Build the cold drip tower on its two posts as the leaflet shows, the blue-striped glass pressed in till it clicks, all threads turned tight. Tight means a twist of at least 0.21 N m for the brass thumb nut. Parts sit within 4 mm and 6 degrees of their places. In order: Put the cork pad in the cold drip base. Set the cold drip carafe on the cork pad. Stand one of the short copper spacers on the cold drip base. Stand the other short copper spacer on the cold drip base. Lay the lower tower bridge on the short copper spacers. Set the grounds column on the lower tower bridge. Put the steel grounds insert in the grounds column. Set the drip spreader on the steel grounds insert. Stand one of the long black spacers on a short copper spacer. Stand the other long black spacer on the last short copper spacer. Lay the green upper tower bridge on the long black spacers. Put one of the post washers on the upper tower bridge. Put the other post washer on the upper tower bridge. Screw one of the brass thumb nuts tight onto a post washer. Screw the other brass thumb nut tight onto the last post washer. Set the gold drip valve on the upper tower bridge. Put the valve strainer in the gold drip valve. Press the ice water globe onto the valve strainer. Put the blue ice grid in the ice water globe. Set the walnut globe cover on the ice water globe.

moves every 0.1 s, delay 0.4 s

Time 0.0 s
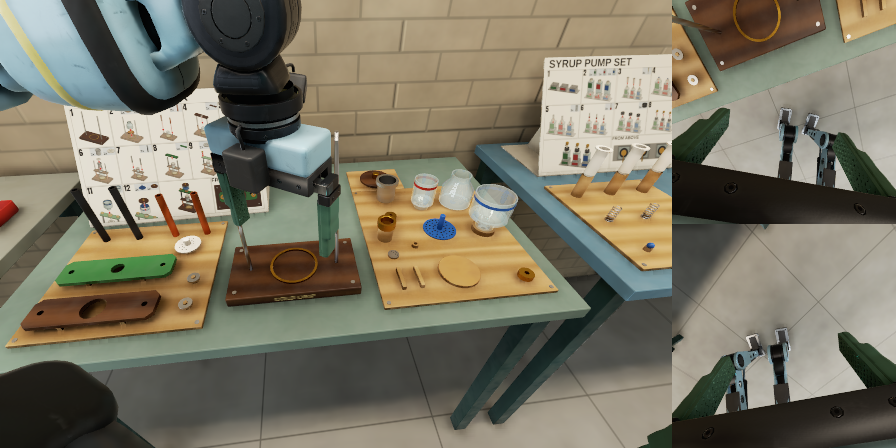C539 R573573259501600500589499455110e630530209 L485559318500600500589500455110e408517316 E526540

hold
R500498500e500504502 L500498500e501503502
R500492500e500508505 L500492500e503507505
R500484500e499507506 L500484500e504505506
R500478500e498501506 L500478500501500500500e505499505
R500474500501500500500e497496506 L499473500e505495504
R500472500e496494506 L499471500e506493503
R500474500e496491506 L500474500e505489502
R500480500e496490503 L500480500e504489500
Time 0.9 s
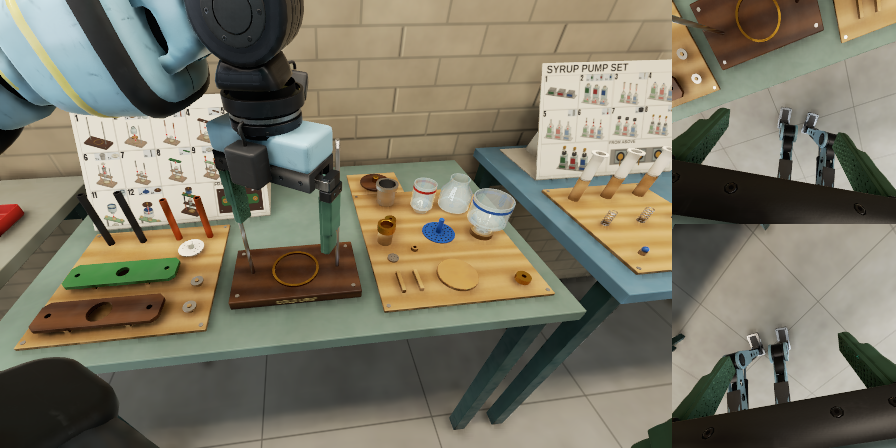C540 R574572260501600500589500455110e630539212 L486559319500600500589500455110e410524320 E526540

R500481500e497489502 L500481500e503489500
R500482500e497489502 L500482500e502489500
R500485500e497491502 L500485500e503491500
R500485500e496492501 L500486500e503492500
R500484500e495491501 L500483501e504491499
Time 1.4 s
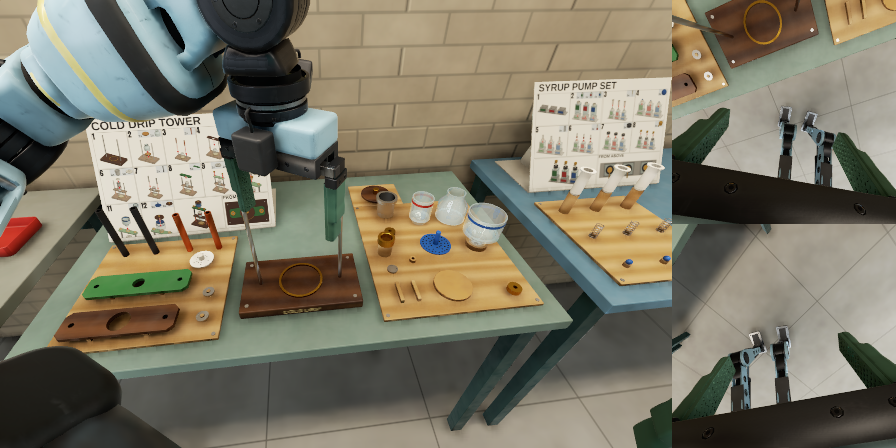C539 R575570263501600501589500455110e629545217 L487557322500600500589500455110e414530323 E526540

R500485500e495491499 L500485501e503491499
R500492500499500500500e496494499 L500493500e503498499
R500499500 L501500500e505506501
Le503506501
hold
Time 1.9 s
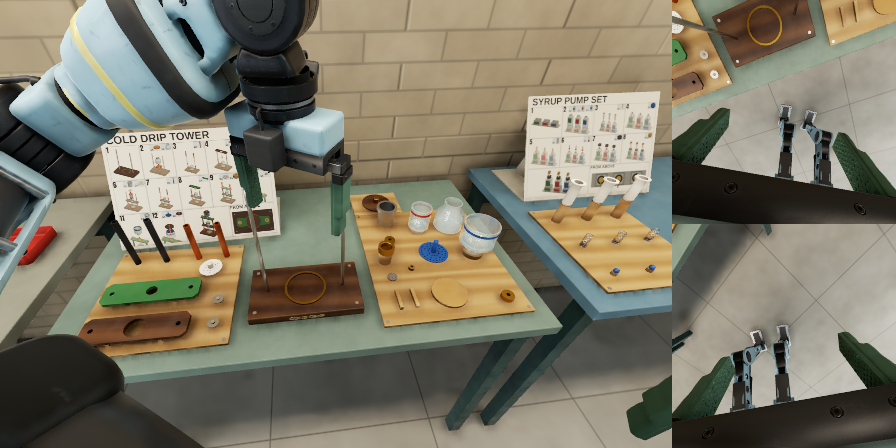C539 R577573267501600501589500455110e629553222 L489560326500600500589500455110e418537327 E526540

R500498500 L500497500500500500500
hold
B501500502
B506500510
B514500524
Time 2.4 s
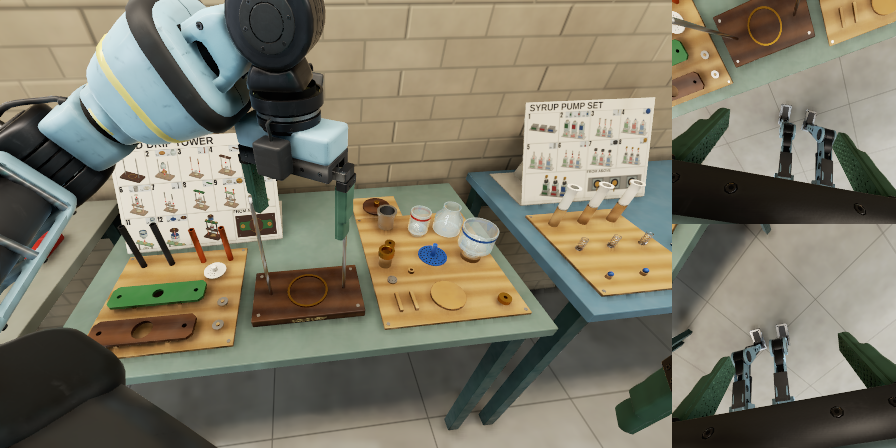C539 R578575268501600500589499455110e629553222 L490561326500600500589500455110e419540328 E526540

B523501538
B531502550
B537502559
B541502567
B543503571
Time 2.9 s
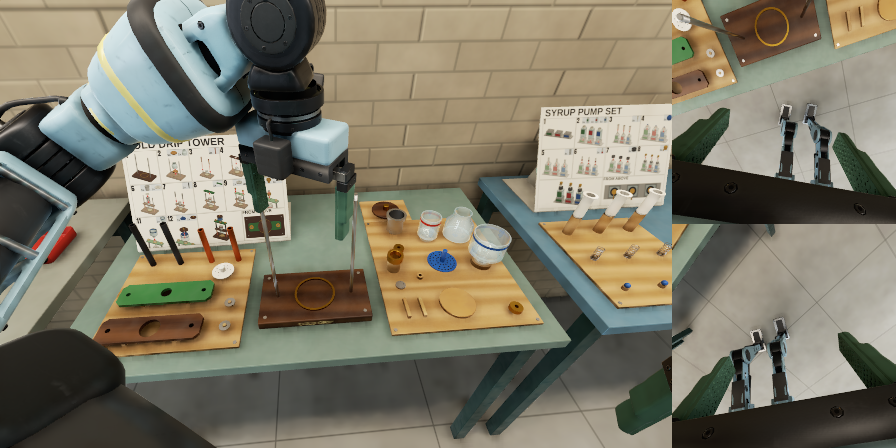C539 R578575268501600501589499455110e629553223 L490561327500600500589500455110e419540328 E526540

B544504573
B544503573
B542503569
B537503562
B532502553
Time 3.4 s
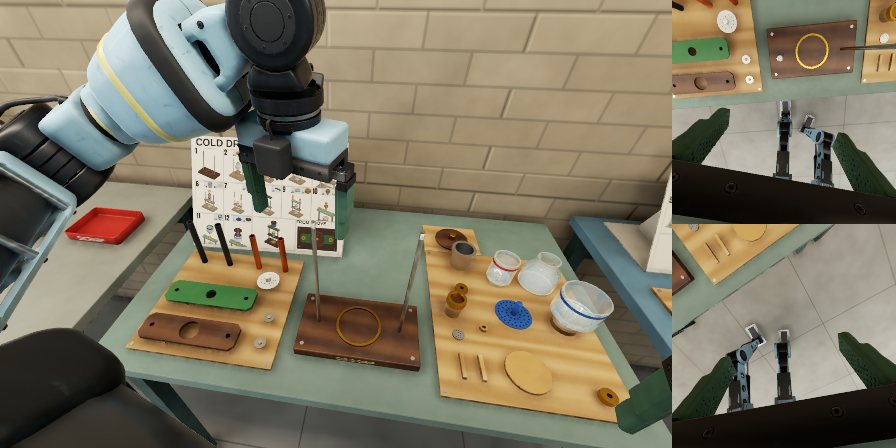C539 R578575268501600500589499455110e628553216 L490561326500600500589500455110e422540327 E526540

B525501542
B517501530
B509500516
hold
hold
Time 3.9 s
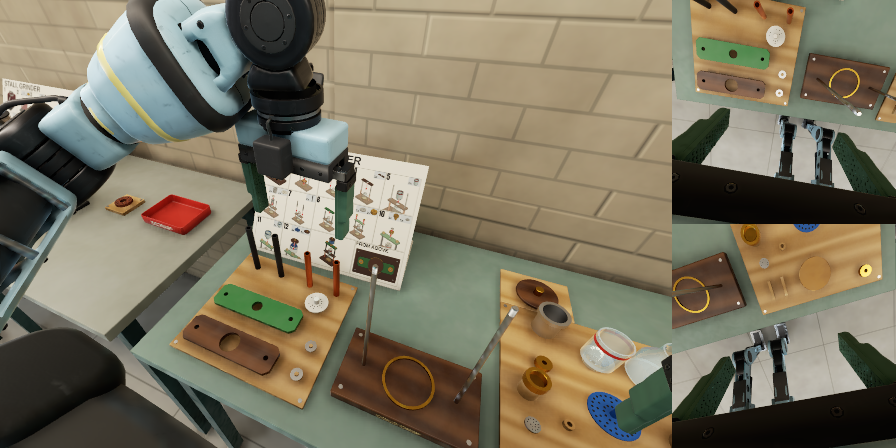C540 R578575268501600500589499455110e629553221 L490561326500600500589500455110e419540327 E526540

hold
hold
hold
hold
hold
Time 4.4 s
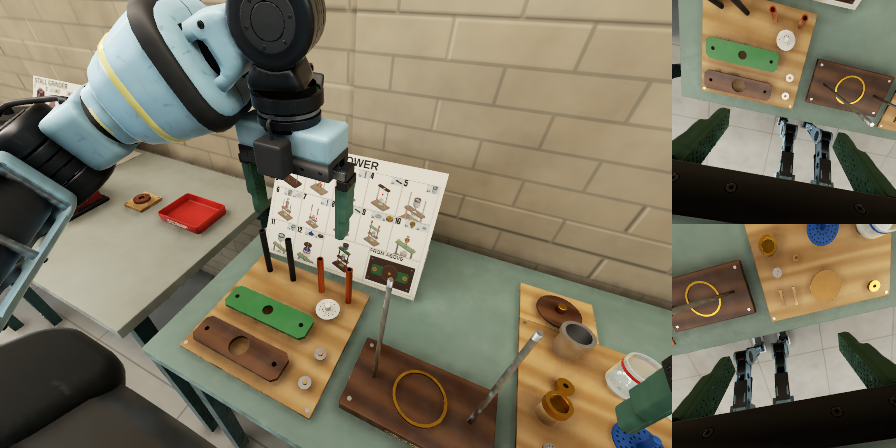C539 R578574268501600500589499455110e629553222 L490561327500600500589500455110e419540328 E526540

E498501
E481511
E453527
E424544
E410553
E417549
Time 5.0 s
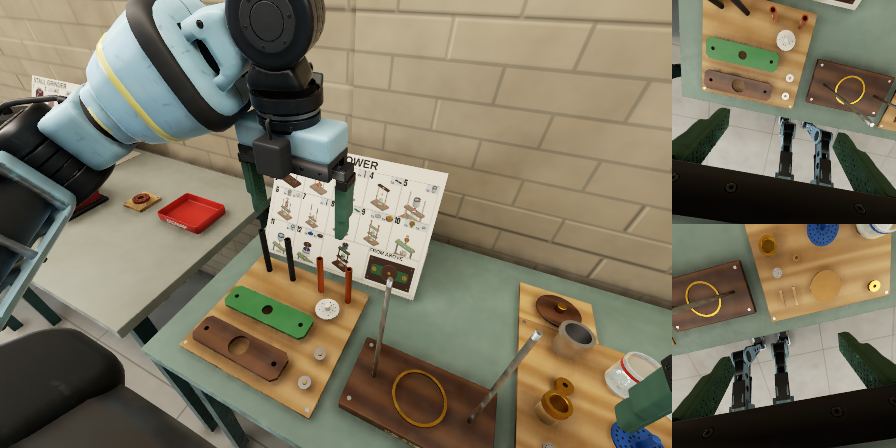C540 R577574269501600500590499457110e629553224 L488561326500600500590500457110e418540326 E525540

E443533
hold
hold
hold
hold
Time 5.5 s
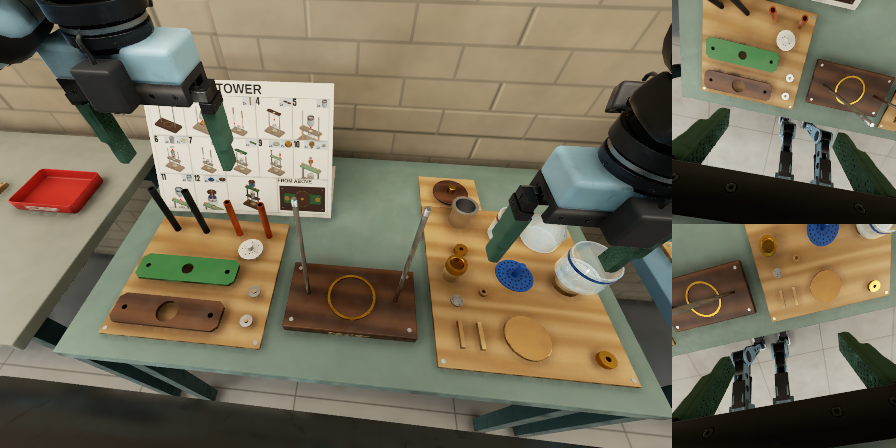C554 R555570299501600500600499496110e621548278 L451556317500600500600500495110e386535289 E502554

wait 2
R507510501503499501496e513497488 L501513505504500500460e494498495
R515522502506497501500e526493475 L501527511509500500460e488496490
R522533503509495502500e533498464 L502539515514500500460e487503488
R524539504511494503500e533508457 L502546518517500500460e489514491
R525543503512494503500e531512453 L502550520517500500461e491522492
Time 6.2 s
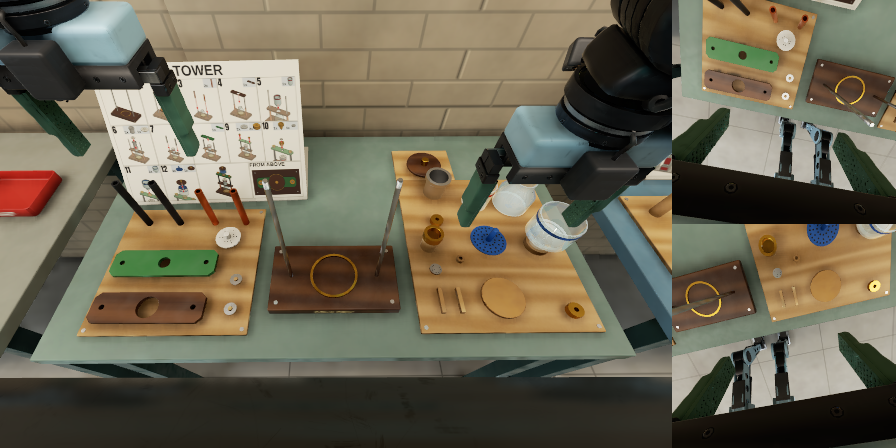C555 R552570302500600501600500500109e621548282 L448557315500600500600500499110e383534284 E500555

R525543503512495503500e527512451 L503550521517500500500e493527493
R525544501512495502500 L503549521518500500500e494532493
R524544500512494502500 L503549520518500499500
R523543497512495502500 L502549520518500499500
R523542494512495501500 L502549520518500500500
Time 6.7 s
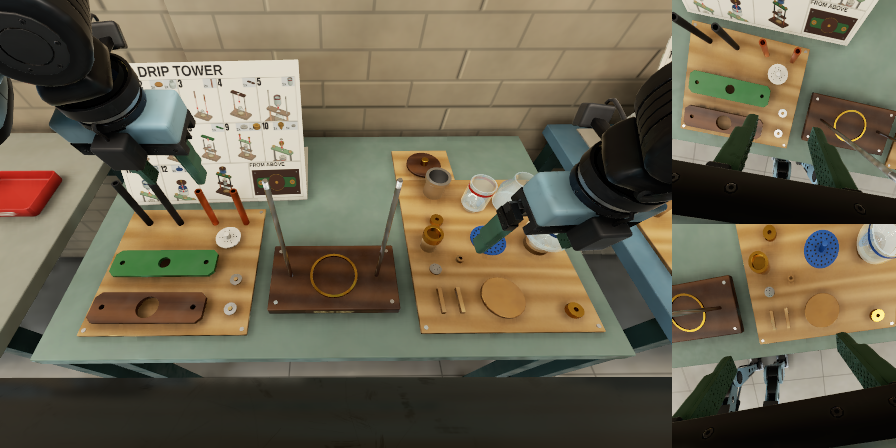C555 R565590304495598519599503510106e637551259 L448580325499596527600501500040e378542279 E500555

R523540491512495501500 L502547519518500500500
R521537488512495501500 L502544518517500500500e504528495
R516527487509497501500 L502534514513500500500e505521497
R510518490506498501500 L502523509509500500500e504516497
R505509495 L500512505e502509498
